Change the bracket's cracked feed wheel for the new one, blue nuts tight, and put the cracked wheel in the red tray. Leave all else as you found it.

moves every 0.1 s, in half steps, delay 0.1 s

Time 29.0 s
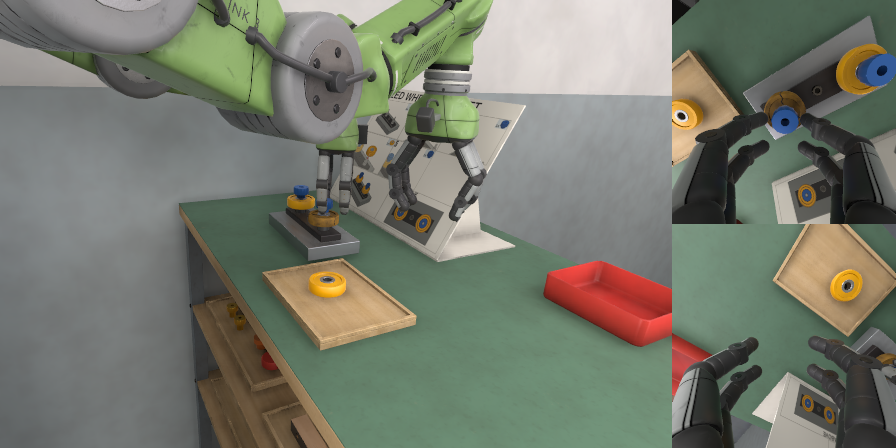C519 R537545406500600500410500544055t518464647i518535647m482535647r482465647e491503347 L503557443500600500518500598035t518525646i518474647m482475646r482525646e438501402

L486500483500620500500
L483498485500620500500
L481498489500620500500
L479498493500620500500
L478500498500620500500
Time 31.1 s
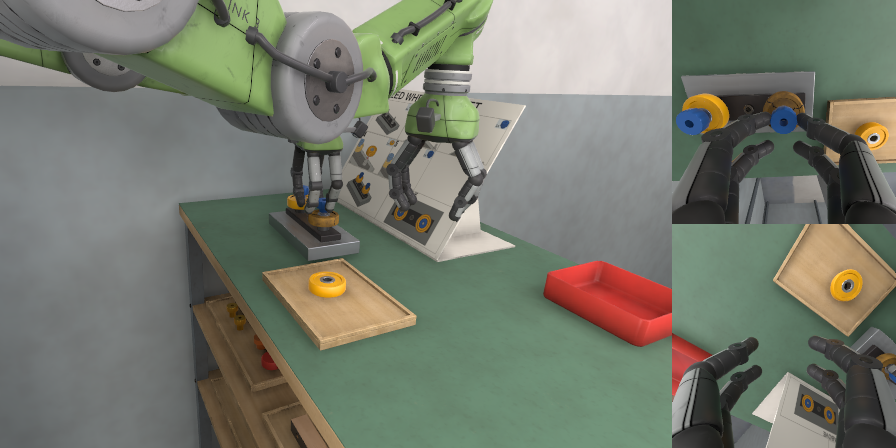C519 R537545406500600500410500544055t518464647i518535647m482535647r482465647e491503347 L495557442500600500545500411026t518520647i518479647m482482646r482519646e430499399

L509498485500392500500t500466481i500546470m500541472r500459472
L513498487500382500500i500544471m500531478r500469478
L514498492500380500500t500470485i500542475m500524485r500476485
L515496496502380499500t500473487i500539479m500521489r500479489
L516496500502378499500t500475488i500537480m500519490r500481490
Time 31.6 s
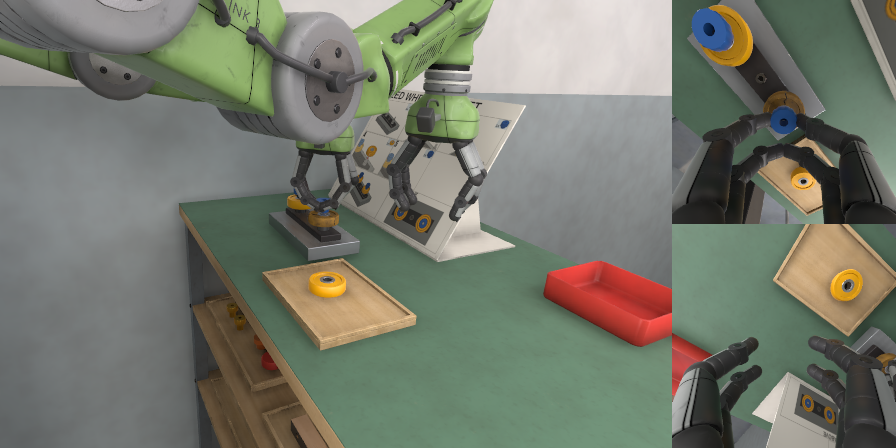C519 R537545406500600500410500544055t518464647i518535647m482535647r482465647e491503347 L498557439499600500600501492021t518518646i518481646m482495640r482505640e433501398

L515496503500378497500t500476489i500535482m500518491r500482491
L513498507499378498500t500477490i500533484m500516491r500484491
L510498510500380500500t500479491i500531485m500514492r500486492
L507498512500380500500t500480492i500529487m500513494r500487494
L504498515502378499500t500480492i500528487m500512494r500488494
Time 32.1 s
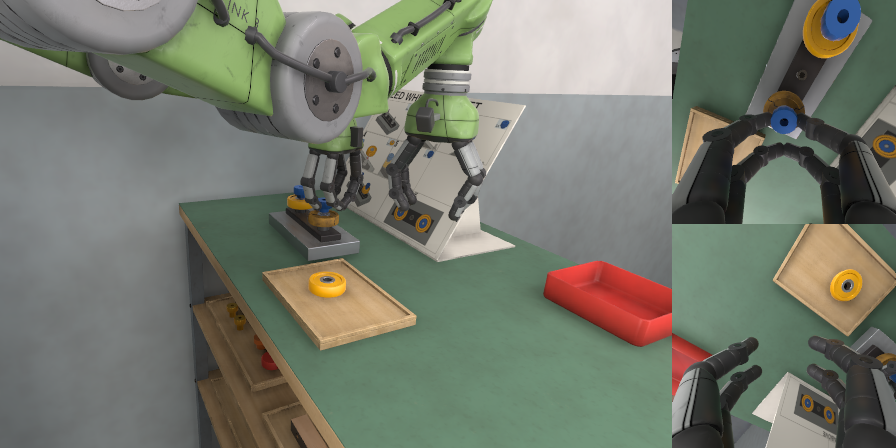C519 R537545406500600500410500543055t518464647i518535647m482535647r482465647e491503347 L502557442500600500551500586022t518518646i518481646m482495641r482505641e437501400

L501498517502378499500t500481493i500527489m500511495r500489495
L495498517500380500500t500482493i500525489m500510495r500491495
L493498516499378498500t500483493i500524490m500508496r500492496
L488498514499378498500t500484494i500522491m500507497r500493497
L486498511500378500500t500485495i500520493m500505498r500495498
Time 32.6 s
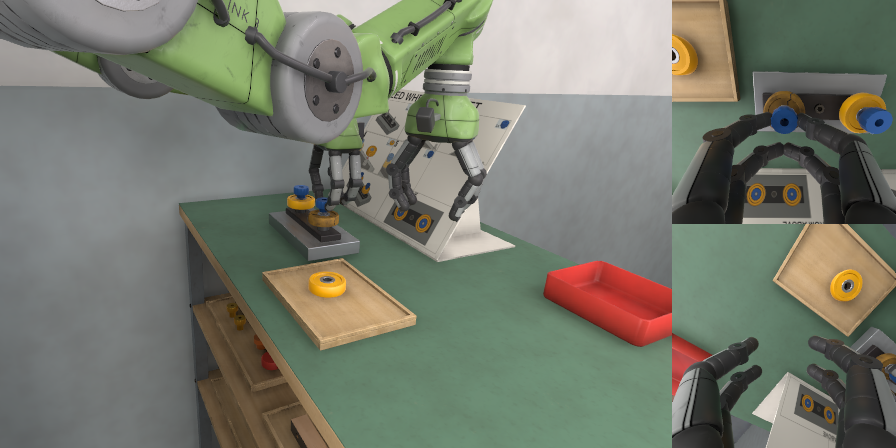C519 R537545406500600500410500544055t518464647i518535647m482535647r482465647e491503347 L502557446500600500445500584022t518519646i518481646m482494642r482506642e438501403

L483498508500380500500
L481498505500380500500t500486495i500519493m500504498r500496498
L480498501500378500500t500487495i500517494m500502499r500497499
L479498496500378500500t500488496i500515495m500501500r500499500
L479498493500380500500t500489496i500513495m500499500r500501500
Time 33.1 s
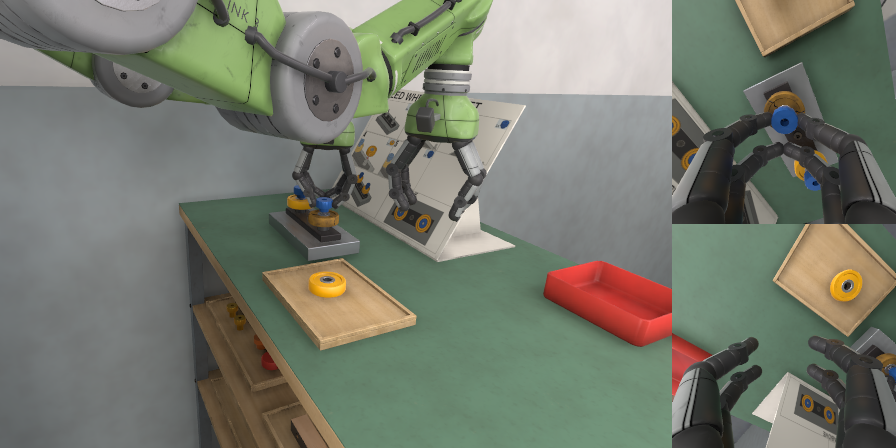C519 R537545406500600500410500544055t518464647i518535647m482535647r482465647e491503347 L498557448500600500401500487022t518519647i518481647m482494642r482506642e436504404

L481498489500380500500r500501500
L483500485500378500500t500490497i500512496m500499500r500501500
L487498484500386500500i500514496m500501500
L491498489500428500500t501488496i500517494m500503499r500497499
hold
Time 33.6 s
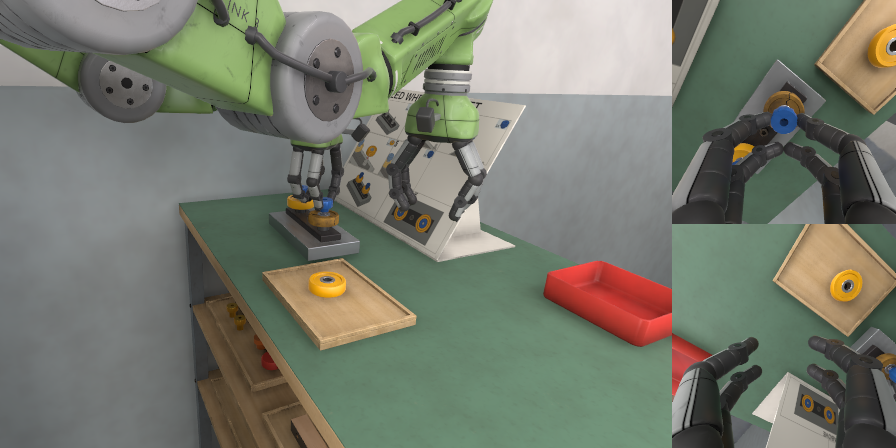C519 R537545406500600500410500544055t518464647i518535647m482535647r482465647e491503347 L494557446500600500462500408023t518519647i518480647m482493643r482508643e432508402

L497500500500496500500t501489496i500516494m500501499r500498499
Lt500491496i500514495m500499500r500501500
Lt500491497i500512496m500498501r500502501
Lt500494498i500509497
L497498500500504500500t500498499i500503499m500501500r500499500
L498498501500510500500t500501500i500499500m500501499r500499499
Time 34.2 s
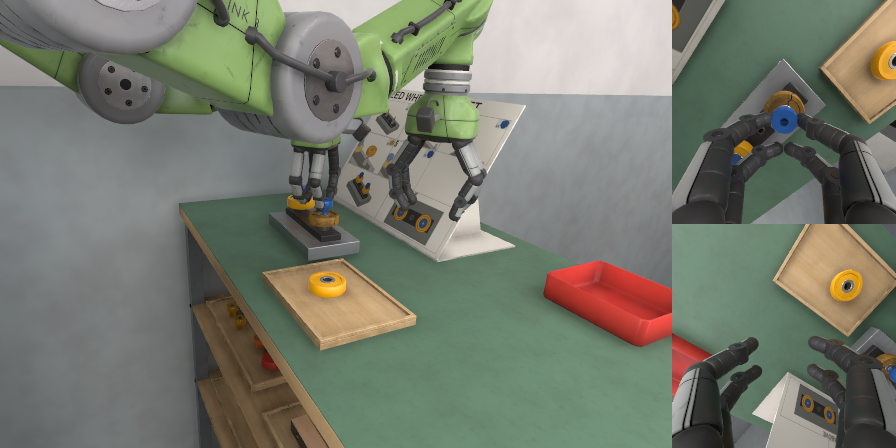C519 R537545406500600500410500544055t518464647i518535647m482535647r482465647e491503347 L494557445500600500466500406023t519519647i518480647m482492643r482508643e432509401

L500500503500532500500i500499500m500500499r500500499
L502500506502558499500t500501500i500498500m500498500r500502500
L506498511502588499500t500502500i500498500m500497500r500503500
L510496510500608500500t500506500i500495500m500491502r500509502
L513496507500618500500t500506500i500495500m500488503r500512503
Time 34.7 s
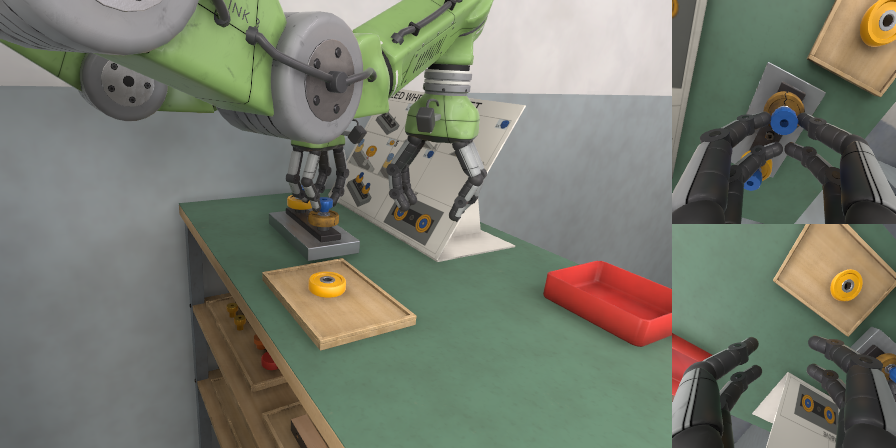C519 R537545406500600500410500544055t518464647i518535647m482535647r482465647e491503347 L495557447500600500431500428029t519522647i518477647m482491643r482509643e433507402

L515498506500622500500t500503500i500498500m500488503r500512503
L514500502500622500500t500500499m500491502r500509502
L516498497500620500500m500494501
L515496493502620499500t500499500r500503501
L513498487502620499500
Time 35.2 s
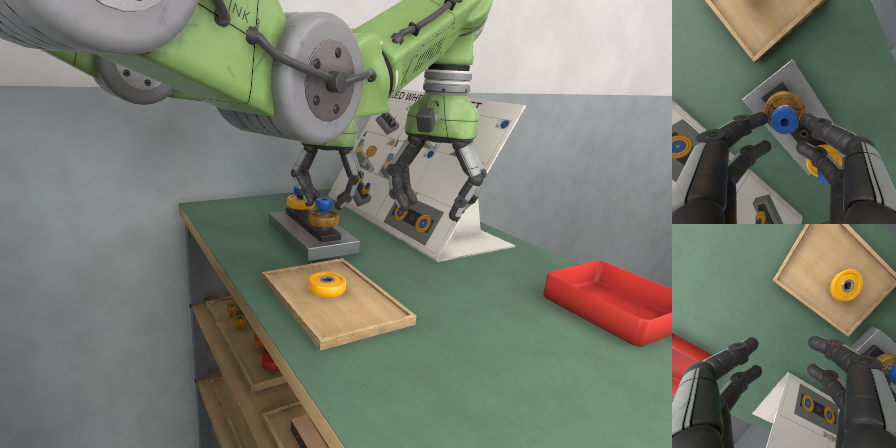C519 R537545406500600500410500544055t518464647i518535647m482535647r482465647e491503347 L500557448500600500404500529036t519526646i518474647m482477646r482523646e437502404

L509498482500622500500
L506498482500620500500r500501500
L503498482500620500500
L499498480500620500500
L495500481500622500500
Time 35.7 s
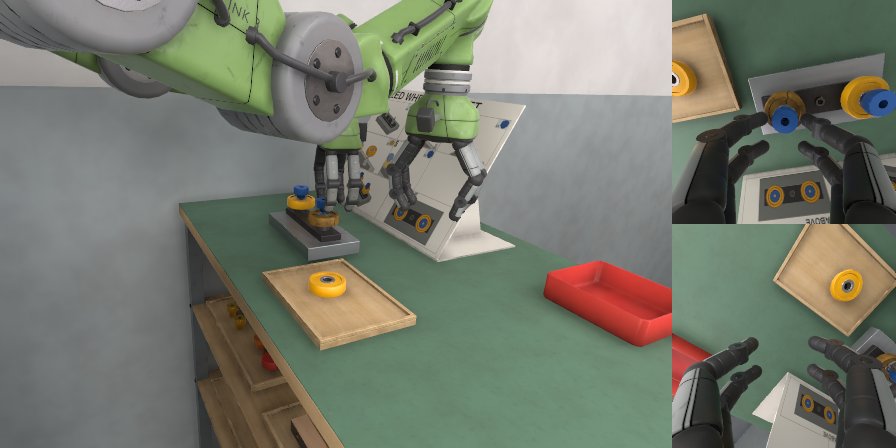C519 R537545406500600500410500544055t518464647i518535647m482535647r482465647e491503347 L503557445500600500484500599036t519526647i518474647m482475646r482525647e438501402

L491498482500620500500
L486498483500620500500
L483498485500620500500
L481500489500622500500
L479500493500622500500
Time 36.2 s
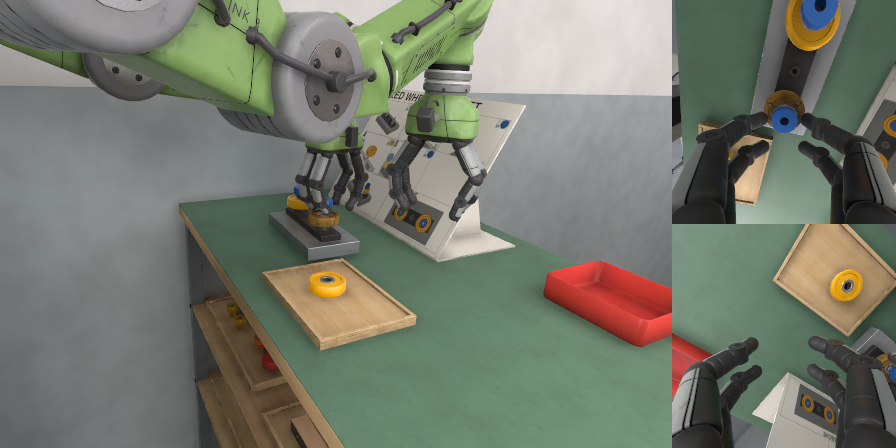C519 R537545406500600500410500544055t518464647i518535647m482535647r482465647e491503347 L501557440500600500582500557036t519526647i518474647m482475646r482526647e435501399

L478498498500620500500
L478498502500620500500
L481498505500622500500
L481500508500622500500
L483498511500620500500
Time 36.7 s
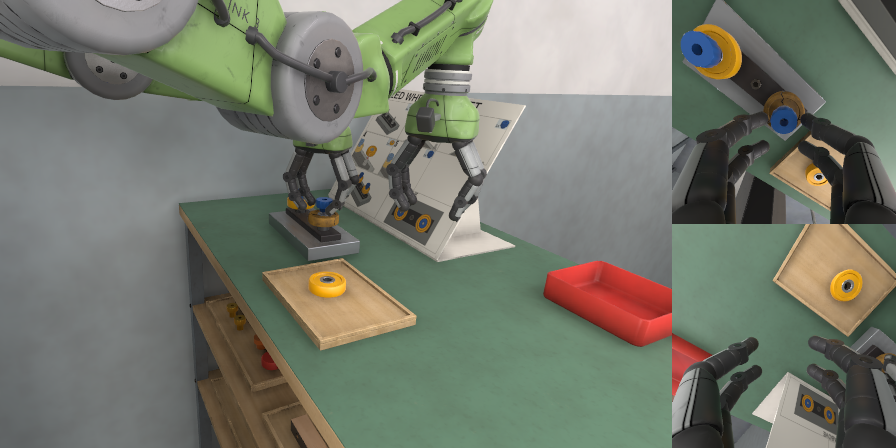C519 R537545406500600500410500544055t518464647i518535647m482535647r482465647e491503347 L496557440500600500587500451036t519526647i518474647m482475646r482526647e431501398

L487498513500612500500
L492498509500572500500
hold
hold
hold
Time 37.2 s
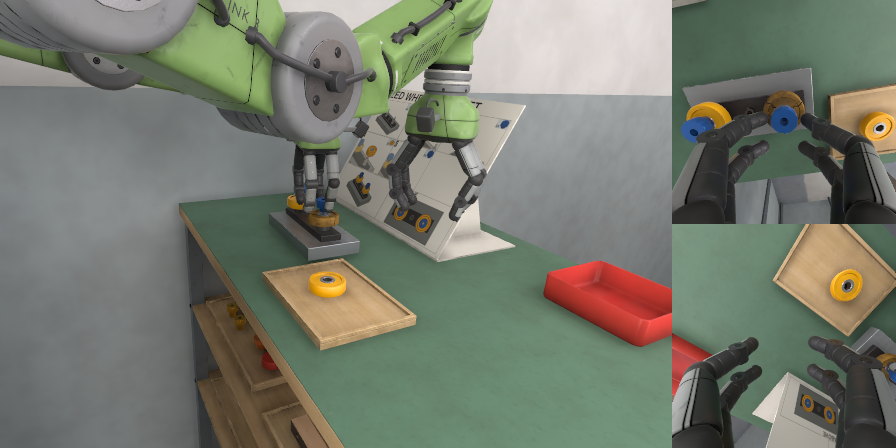C519 R537545406500600500410500544055t518464647i518535647m482535647r482465647e491503347 L494557443500600500529500404036t519526647i518474647m482475646r482526647e430499399

Lt500495500i500506499m500504500r500495500
L499498498500498500500
L499498498500494500500t500495500i500506500r500495500
L499498498500488500500t500495500i500505500m500504501r500495500
L501498494500468500500i500499500r500496500
L502498490502442499500t500499499i500502499m500501500r500499500
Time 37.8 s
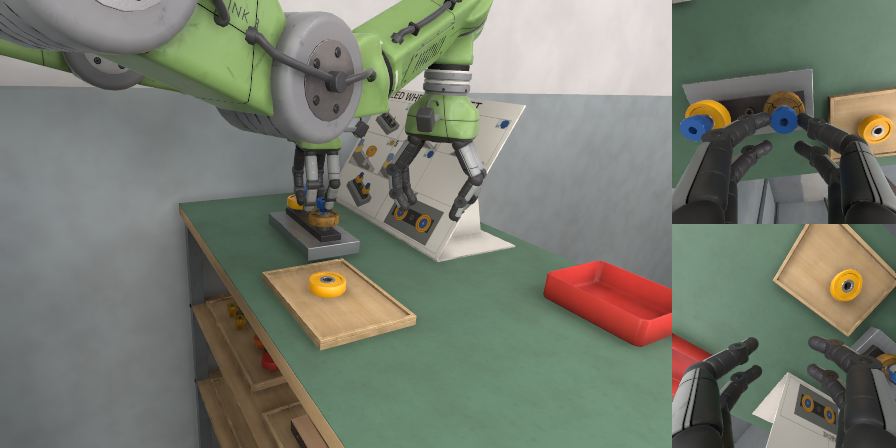C519 R537545406500600500410500544055t518464647i518535647m482535647r482465647e491503347 L494557442500600500534500406025t519520647i518479647m482479646r482520647e430499399

L506498488502414499500t500485494i500523491m500519492r500481492
L508500488500392500500t500473487i500540479m500535481r500465481
L512498490500382500500t500470484i500543475m500535478r500464478
L514498492500378500500t500472486i500539478m500522487r500478487
L516498495500378500500t500476490i500534484m500516492r500484492
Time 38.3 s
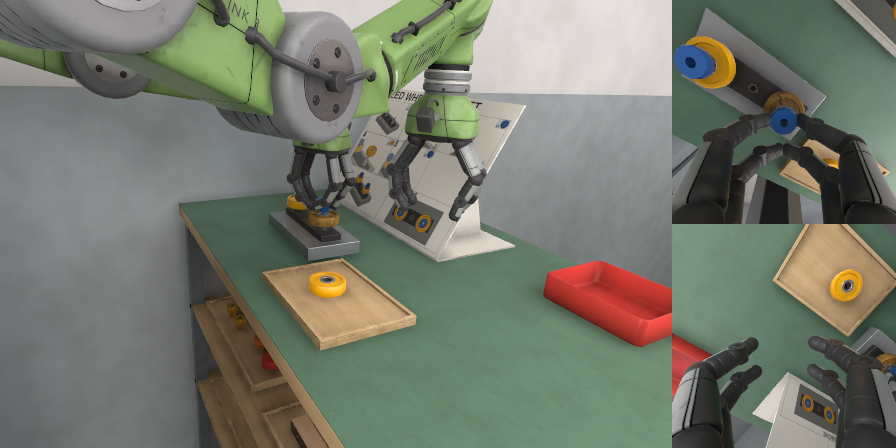C519 R537545406500600500410500544055t518464647i518535647m482535647r482465647e491503347 L497557440500600500592500460022t518518646i518481646m482494641r482504641e432501398

L516498500499380498500t500479491i500530486m500513494r500487494
L515498503500380497500t500482493i500527489m500510496r500490496
L513498507502378499500t500484494i500525490m500508497r500493497
L510498510500378500500t500486495i500522492m500505498r500495498
L508498514500380500500t500487496i500519494m500503499r500497499
